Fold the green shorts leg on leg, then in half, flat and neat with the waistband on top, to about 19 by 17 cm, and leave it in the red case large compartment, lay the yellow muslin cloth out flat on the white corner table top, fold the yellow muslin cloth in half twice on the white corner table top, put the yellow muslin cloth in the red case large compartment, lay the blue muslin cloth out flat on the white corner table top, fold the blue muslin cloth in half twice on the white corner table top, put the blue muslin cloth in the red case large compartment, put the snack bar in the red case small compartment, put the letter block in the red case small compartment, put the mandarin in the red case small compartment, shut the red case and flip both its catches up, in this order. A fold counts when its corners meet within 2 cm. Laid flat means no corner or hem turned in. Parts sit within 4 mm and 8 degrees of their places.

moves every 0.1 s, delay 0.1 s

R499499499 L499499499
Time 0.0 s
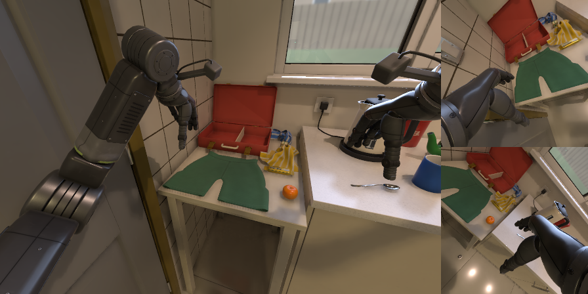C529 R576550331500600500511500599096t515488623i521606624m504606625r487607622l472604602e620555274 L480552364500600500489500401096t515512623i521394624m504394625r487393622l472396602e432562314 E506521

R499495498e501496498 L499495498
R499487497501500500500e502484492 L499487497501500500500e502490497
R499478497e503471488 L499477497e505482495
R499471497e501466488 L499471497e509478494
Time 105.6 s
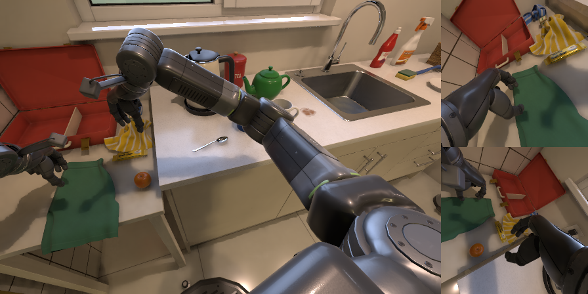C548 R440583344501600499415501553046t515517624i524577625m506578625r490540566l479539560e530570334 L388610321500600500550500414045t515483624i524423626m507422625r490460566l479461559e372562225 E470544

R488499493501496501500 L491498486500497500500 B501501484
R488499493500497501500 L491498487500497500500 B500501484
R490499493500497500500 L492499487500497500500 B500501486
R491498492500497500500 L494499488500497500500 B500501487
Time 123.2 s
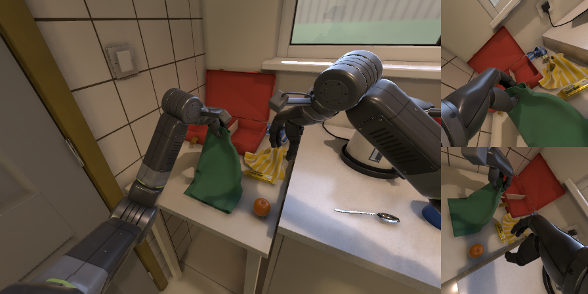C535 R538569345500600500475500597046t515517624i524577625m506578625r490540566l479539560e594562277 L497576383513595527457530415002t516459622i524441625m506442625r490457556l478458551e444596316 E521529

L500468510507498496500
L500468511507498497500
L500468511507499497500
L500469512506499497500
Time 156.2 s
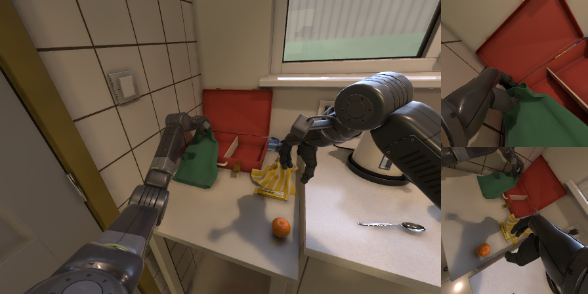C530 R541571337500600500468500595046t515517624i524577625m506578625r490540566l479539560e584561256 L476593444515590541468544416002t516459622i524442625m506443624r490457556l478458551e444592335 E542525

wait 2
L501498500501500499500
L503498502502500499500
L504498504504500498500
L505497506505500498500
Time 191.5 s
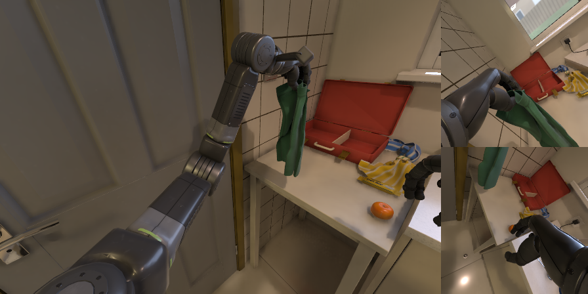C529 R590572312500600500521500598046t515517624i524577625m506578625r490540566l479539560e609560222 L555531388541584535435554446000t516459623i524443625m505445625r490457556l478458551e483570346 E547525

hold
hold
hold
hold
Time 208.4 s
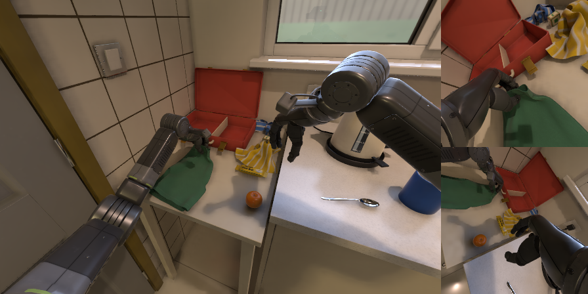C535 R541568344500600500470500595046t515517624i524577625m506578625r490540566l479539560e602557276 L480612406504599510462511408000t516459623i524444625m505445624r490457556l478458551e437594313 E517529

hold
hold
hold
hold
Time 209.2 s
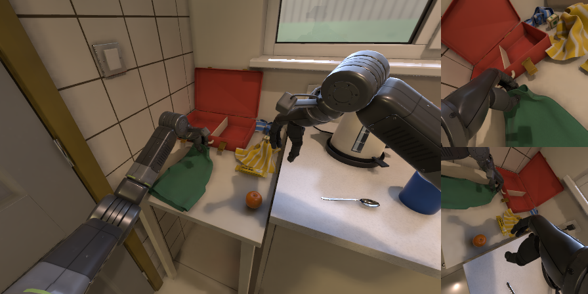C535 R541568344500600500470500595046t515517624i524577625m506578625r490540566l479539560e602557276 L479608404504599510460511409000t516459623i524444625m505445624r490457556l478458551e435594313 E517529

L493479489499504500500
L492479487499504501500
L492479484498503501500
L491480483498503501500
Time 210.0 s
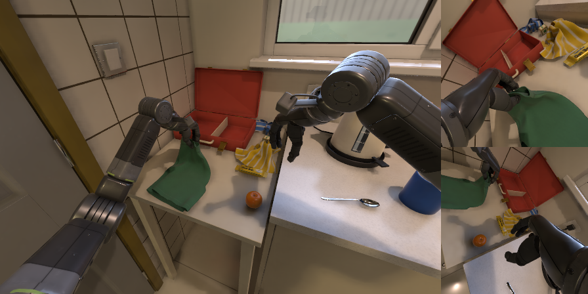C535 R541568344500600500470500595046t515517624i524577625m506578625r490540566l479539560e602557276 L471594392503600506451507413000t516459623i524444625m505445624r490457556l478458551e427591312 E517529

L488491478498503501500
L488493478498503501500
L488495479498503501500
L488498478498503501500
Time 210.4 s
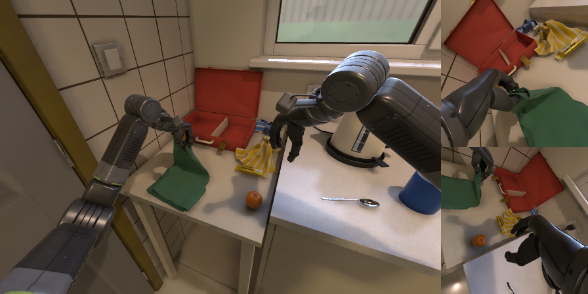C535 R541568344500600500470500595046t515517624i524577625m506578625r490540566l479539560e602557276 L466592383502600504448504415000t516459623i524444625m505445624r490457556l478458551e421593309 E517529

L488502478498503501500
L487505478498503501500
L488507478498503501500
L488508479498502501500
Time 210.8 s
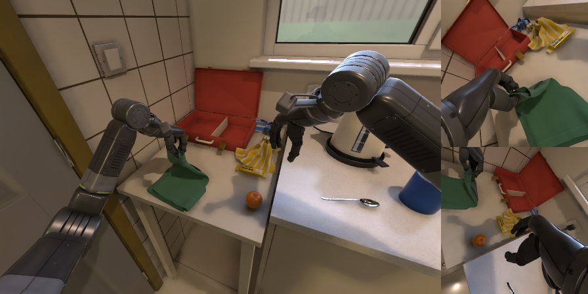C535 R541568344500600500470500595046t515517624i524577625m506578625r490540566l479539560e602557276 L461594375501600502444502417000t516459623i524444625m505445624r490457556l478458551e414595304 E517529

L489509480
L489510480499501501500
L491511481
L491511484
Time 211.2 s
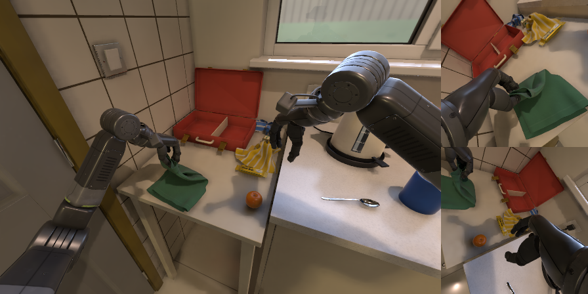C535 R541568344500600500470500595046t515517624i524577625m506578625r490540566l479539560e602557276 L456599367500600500443500418000t516459623i524444625m505445624r490457556l478458551e408599298 E517529

L494510487
L496508490
L498503494
hold
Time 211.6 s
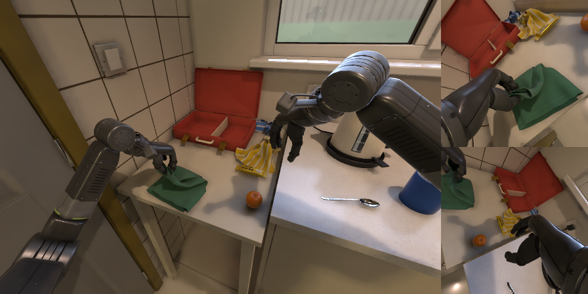C535 R541568344500600500470500595046t515517624i524577625m506578625r490540566l479539560e602557276 L454602364500600500443500418000t516459623i524444625m505445624r490457556l478458551e405601294 E517529

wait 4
L501500499
hold
hold
hold
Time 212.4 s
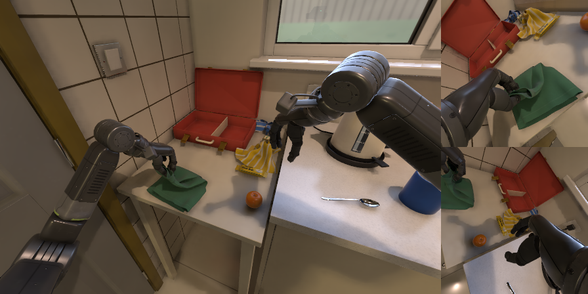C535 R541568344500600500470500595046t515517624i524577625m506578625r490540566l479539560e602557276 L454603364500600500443500418000t516459623i524444625m505445624r490457556l478458551e405602294 E517529

L499500497501500499500
L499502495503500498500
L498504493505499497500
L497505492506499496500
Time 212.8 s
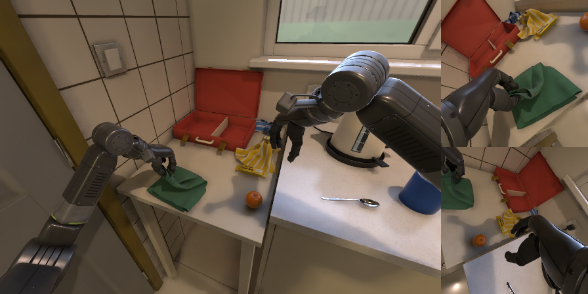C535 R541568344500600500470500595046t515517624i524577625m506578625r490540566l479539560e602557276 L453604362503600505444506417000t516459623i524444625m505445624r490457556l478458551e404604290 E517529

L497506491507499495500
L497506491507499495500
L498506492507499495500
L498505492508500495500
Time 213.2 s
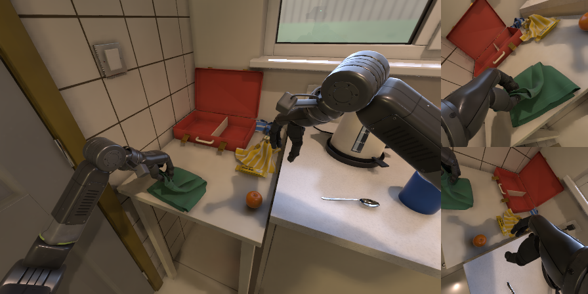C535 R541568344500600500470500595046t515517624i524577625m506578625r490540566l479539560e602557276 L452607360509599513446516418000t516459623i524444625m505445624r490457556l478458551e401609281 E517529

L498505492508500495500
L497505492508499495500
L498505493507499495500
L498504493507500495500
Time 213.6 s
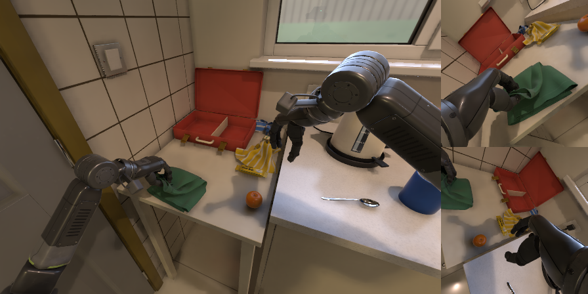C535 R541568344500600500470500595046t515517624i524577625m506578625r490540566l479539560e602557276 L452609358516596524448529420000t516459623i524444625m505445624r490457556l478458551e401615272 E517529

L499504494508500495500
L499504494508499495500t501484494
L499504494508499495500
L498503494508500496500
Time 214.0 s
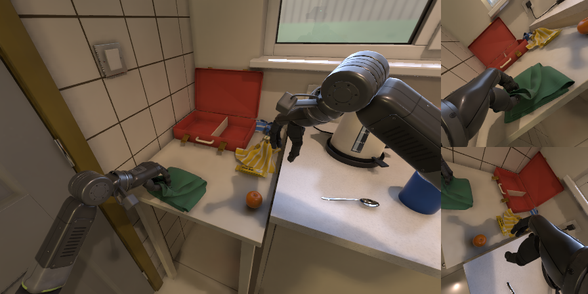C535 R541568344500600500470500595046t515517624i524577625m506578625r490540566l479539560e602557277 L451611356523591535451541423000t516459623i524443625m505445624r490457556l478458551e403620262 E517529

L499502495507500496500
L499502496506500496500
L500501497505499496500t501484493
L499500497505499497500
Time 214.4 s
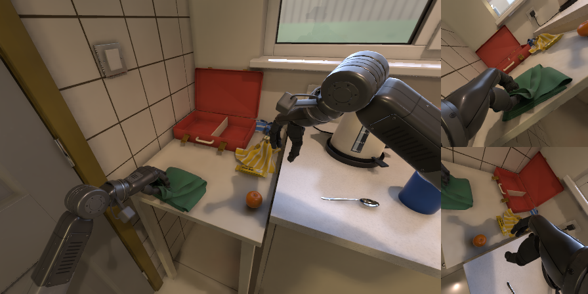C535 R541568344500600500470500595046t515517624i524577625m506578625r490540566l479539560e602557277 L450612355528586543454552427000t516459623i524443625m505445625r490457556l478458551e405624255 E517529

hold
hold
L501499499
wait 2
L500498498499500501500t501486495i498509497m500507497l500500501
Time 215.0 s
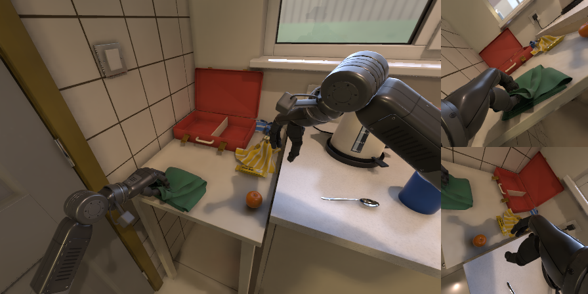C535 R541568344500600500470500595046t515517624i524577625m506578625r490540566l479539560e602557277 L450613355528585545455553428000t516459623i524443625m505445625r490457556l478458551e406624254 E517529

L500497496498500501500t500494498i498504498m501503498r500501502l500500503
L499497494497501502500t499507501i499496500m501495500r500502507l501502506
L498498493496501503500i499498500m501497500r500502508l501503507
L498498493495500504500t499512501i500493500m500491501r500501506l500501503
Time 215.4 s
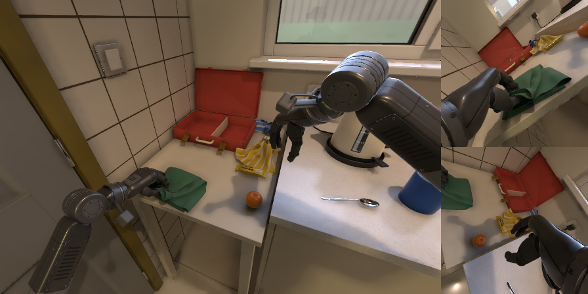C535 R541568344500600500470500595046t515517624i524577625m506578625r490540566l479539560e602557277 L450612354527587542453550427006t516463624i524441625m506442625r490459561l479460555e404623254 E517529

L498498493494500504500t499507501i500497500m500496501r500501503l500500502
L498498493494500504500t500509500i500494500m500493500r500500502l500500502
L498499493494500504500t500502500i500498500m500499500
L498499493494500504500t500505500i500494500m500494500
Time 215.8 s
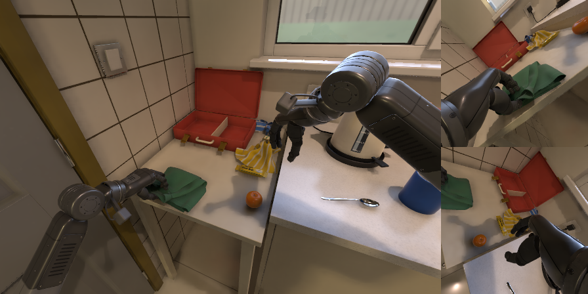C535 R541568344500600500470500595046t515517624i524577625m506578625r490540566l479539560e602557277 L449612351522591535451541423023t515473625i523435625m506435625r490460566l478461559e400620257 E517529

L497499492494499504500t500503500
L497500492495499504500
L497501492495499503500
L497501492495499503500
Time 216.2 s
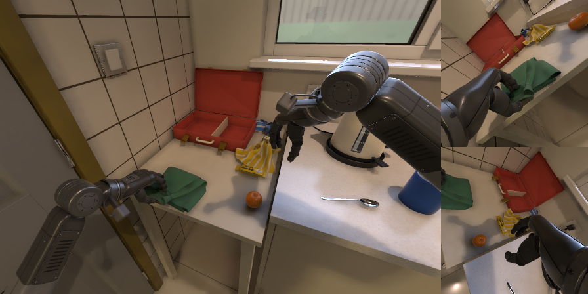C535 R541568344500600500470500595046t515517624i524577625m506578625r490540566l479539560e602557277 L447613348517595527450532419031t515477625i524430625m506430626r490460566l478461560e398618258 E517529

L497500492494499503500
L497500492494499504500
L497499493495499504500
L497499493496498503500
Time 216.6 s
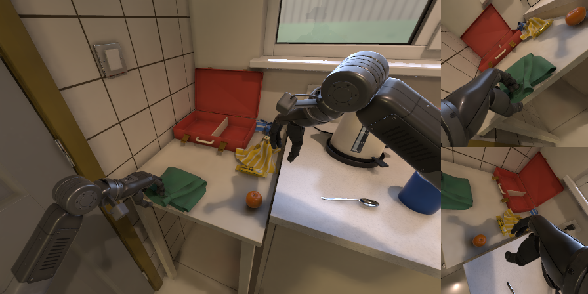C535 R541568344500600500470500595046t515517624i524577625m506578625r490540566l479539560e602557277 L445614345512597520450524417032t515477625i524430625m506430625r490460566l478461560e395615259 E517529

L497498492497498501500
L497497492498498501500
L497496492499498501500
L497495492499498501500
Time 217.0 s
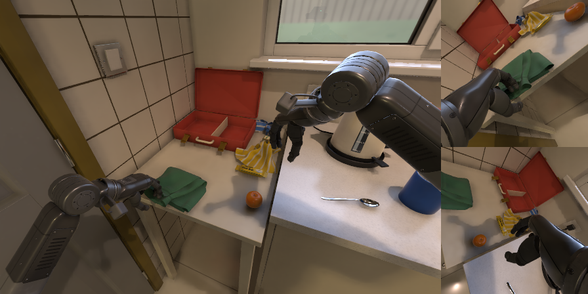C535 R541568344500600500470500595046t515517624i524577625m506578625r490540566l479539560e602557277 L444613342510598517452519415032t515477625i524430625m506430625r490460566l478461560e394614259 E517529

L498495493499498501500
L499495494499498501500
L499496496
L499498497499499500500
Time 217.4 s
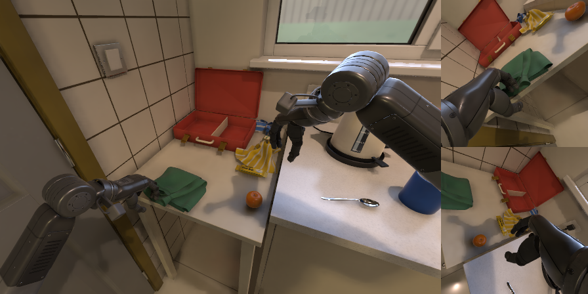C535 R541568344500600500470500595046t515517624i524577625m506578625r490540566l479539560e602557277 L443612340508598516454518413032t515477625i524430625m506430625r490460566l478461560e393614258 E517529

hold
hold
hold
L501493500500499501500
L501488501499496501500
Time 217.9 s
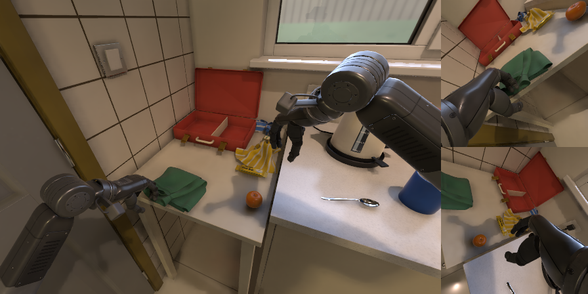C535 R541568344500600500470500595046t515517624i524577625m506578625r490540566l479539560e602557277 L442612340508599515455517413032t515477625i524430625m506430625r490460566l478461560e393613259 E517529

L502482504498494501500
L502480507497491501500e499489526
L501480510497489501500
L501483512496487501500
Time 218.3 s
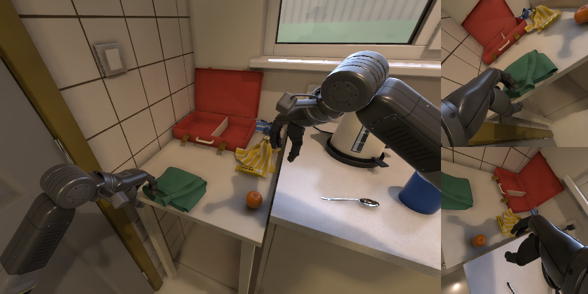C535 R541568344500600500470500595046t515517624i524577625m506578625r490540566l479539560e602557277 L443605342505599513463514408032t515477625i524430625m506430625r490460566l478461560e393609268 E517529

L501485514496487501500
L501486516496487501500
L500487518496487501500
L500488521496486501500
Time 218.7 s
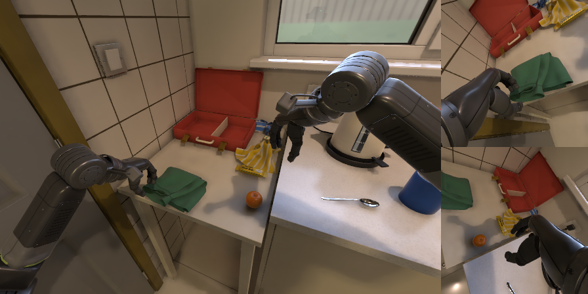C535 R541568344500600500470500595046t515517624i524577625m506578625r490540566l479539560e602557277 L443600348502600507481507402032t515477625i524430625m506430625r490460566l478461560e394603280 E517529

L501490523496486501500
L501492524496487501500e510485526
L501495520497490501500e506485520
L500497515499493501500e502488513
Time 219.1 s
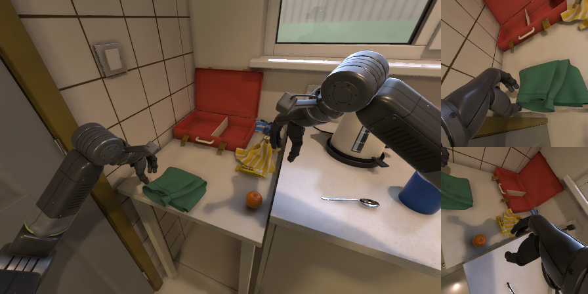C535 R541568344500600500470500595046t515517624i524577625m506578625r490540566l479539560e602557276 L443597357500600501499501400032t515477625i524430625m506430625r490460566l478461560e398597291 E517529

L501498507500496500500e501494506
hold
L501498499500500500500
hold
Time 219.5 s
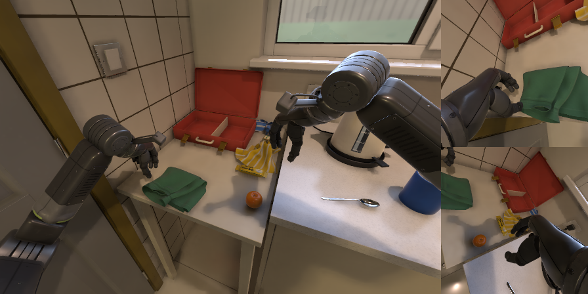C535 R541568344500600500470500595046t515517624i524577625m506578625r490540566l479539560e602557276 L442596360500600500504500400032t515477625i524430625m506430625r490460566l478461560e398595292 E517529

hold
L503501498499498500500
L505505498498495499500e501497503
L508509498496492499500e501494505
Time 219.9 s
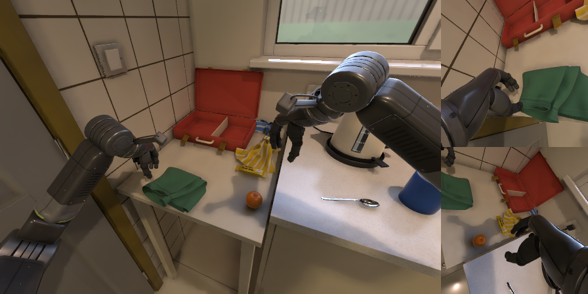C535 R541568344500600500470500595046t515517624i524577625m506578625r490540566l479539560e602557276 L444598360500600498507498400032t515477625i524430625m506430625r490460566l478461560e398595293 E517529

L510512497494489499500e502493507
L512514496493488499500e504494509
L511516496493488499500e505495508
L510516497493488498500e504495507
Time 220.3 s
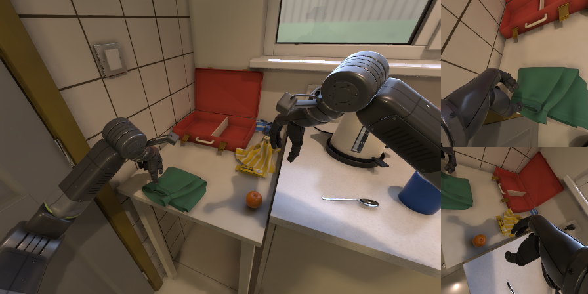C535 R541568344500600500470500595046t515517624i524577625m506578625r490540566l479539560e602557276 L448605359503599488524488404032t515477625i524430625m506430625r490460566l478461560e399592296 E517529

L509516496493488498500e504495507
L508517495494490499500e501496504
L508516495496493499500e499496502
L506513496498496499500e497496500
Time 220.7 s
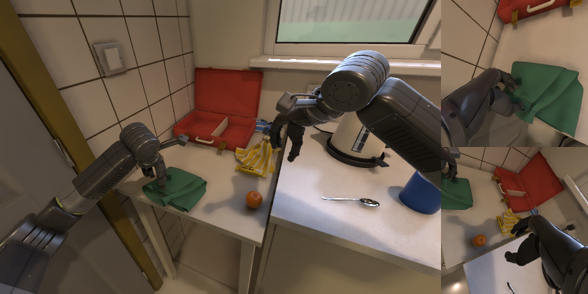C535 R541568344500600500470500595046t515517624i524577625m506578625r490540566l479539560e602557276 L451611357507598482536481409032t515477625i524430625m506430625r490460566l478461560e400590298 E517529

L504509496499498499500e497497499
hold
L501501498
hold
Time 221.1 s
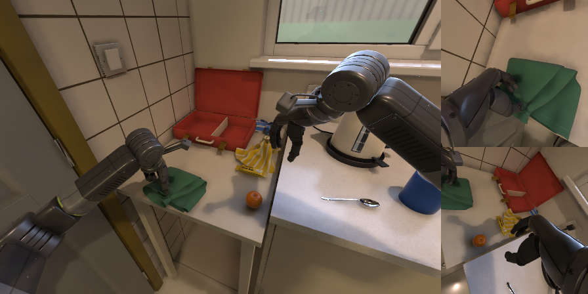C535 R541568344500600500470500595046t515517624i524577625m506578625r490540566l479539560e602557276 L452614357508598481537480409032t515477625i524430625m506430625r490460566l478461560e399590297 E517529

hold
hold
L502498497
L502498495t501500500
L503499493e499498500
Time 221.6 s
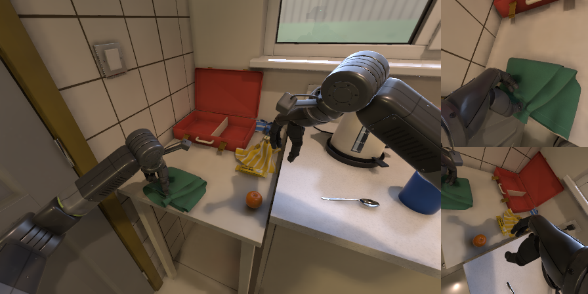C535 R541568344500600500470500595046t515517624i524577625m506578625r490540566l479539560e602557276 L452614356508598481537480409032t515477625i524430625m506430625r490460566l478461560e399590297 E517529

L504499491e497495500
L505498490499499500500e497494501
L505498489e497494500
L505499488e496494500
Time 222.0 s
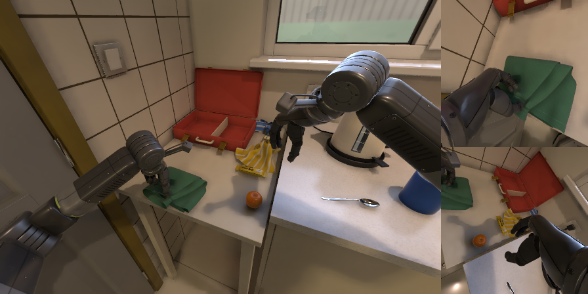C535 R541568344500600500470500595046t515517624i524577625m506578625r490540566l479539560e602557276 L454613353508598481538479410032t515477624i524430625m506429625r490460566l478461560e398588297 E517529

L505499488m500500499e496494499
L505499489t499500500e496495500
L504498489e496494500
L504499488m500501500e496495499
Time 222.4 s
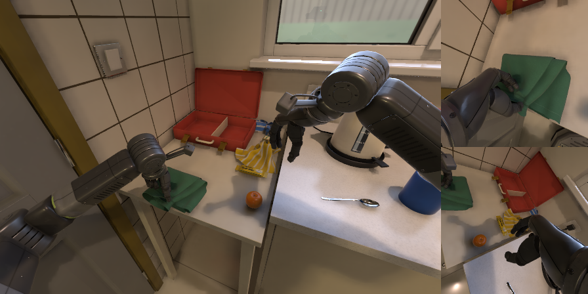C535 R541568344500600500470500595046t515517624i524577625m506578625r490540566l479539560e602558276 L455614349508598481538479410032t515477624i524430625m506429625r490460566l478461560e396585297 E517529

L504498488e497494499
L505499487e497494499
L504499487e497494500
L503499488m500500501e497494500
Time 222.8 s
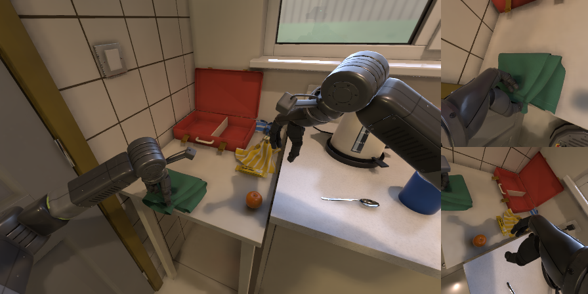C535 R541568344500600500470500595046t515517624i524577625m506578625r490540566l479539560e602557276 L457614344508598481538479410032t515477624i524430625m506430625r490460566l478461560e395583297 E517529

L503498490e497494500
L503496491501500500500e497493500
L502493492502500501500e496492500
L501490492e497491501
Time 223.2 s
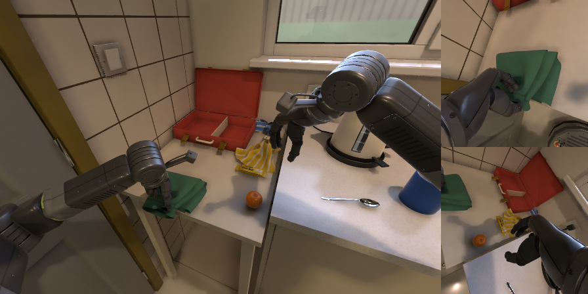C535 R541568344500600500470500595046t515517624i524577625m506578625r490540566l479539560e602557276 L458613340508598482538480410032t515477624i524430625m506430626r490460566l478461560e393580296 E517529

L501487494502501501500e498491502
L501488496502502501500e498490502
L500488498503503501500e497490500
L499488499503504501500
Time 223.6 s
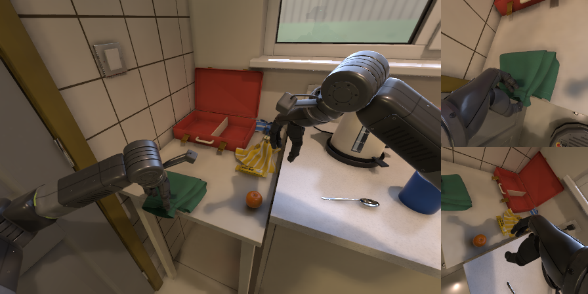C535 R541568344500600500470500595046t515517624i524577625m506578625r490540566l479539560e602557276 L458609339506599484537483408032t515477624i524430625m506430626r490460566l478461560e392576297 E517529

L499489498503505501500
L499489499503505501500
L498489499504505501500
L497489500504505501500
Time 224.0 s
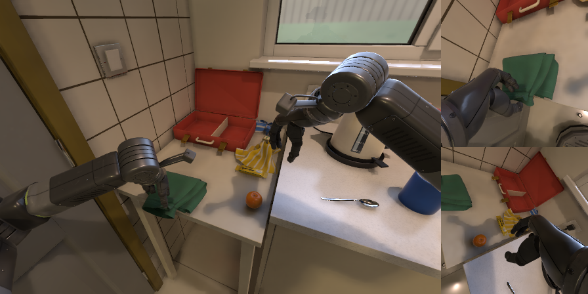C535 R541569344500600500470500595046t515517624i524577625m506578625r490540566l479539560e602558277 L457604340503599489530488405032t515477624i524430625m506430626r490460566l478461560e390574296 E517529

L496489499504506501500
L495489499503506501500
L495489499503505501500
L495489500503505501500
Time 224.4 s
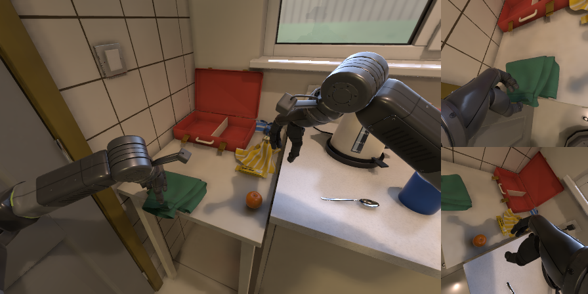C535 R541568344500600500470500595046t515517624i524577625m506578625r490540566l479539560e602558276 L455601340502600493523493403032t515477624i524430625m506430626r490460566l478461560e388572294 E517529

L494489501504505501500
L493490501504505500500
L491490500503504500500
L491492500502504500500
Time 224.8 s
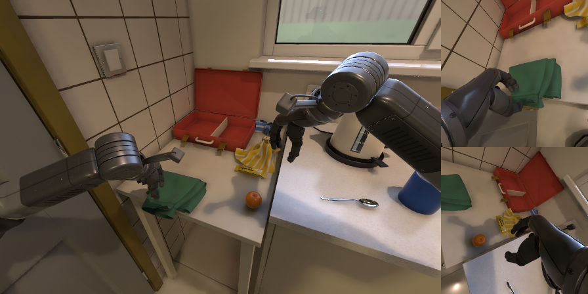C535 R542569344500600500470500595046t515517624i524577625m506578625r490540566l479539560e602557276 L453597341500600498516497401032t515477624i524430625m506430626r490460566l478461560e384569290 E517529

L499500499500500500500
hold
hold
hold
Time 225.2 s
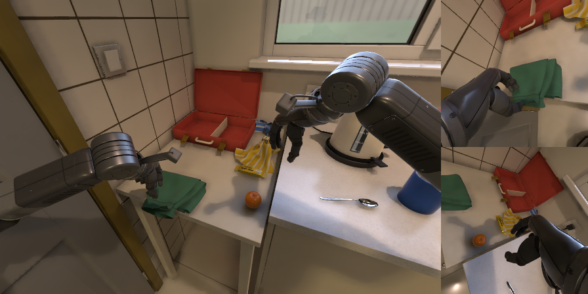C535 R539568345500600500471500596046t515517624i524577625m506578625r490540566l479539560e598557277 L450597343500600498515498401032t515477624i524430625m506430626r490460566l478461560e381569294 E517529

hold
L501499503500502499500
L503498508500504499500
L506497514501505500500
L509496518501506500500
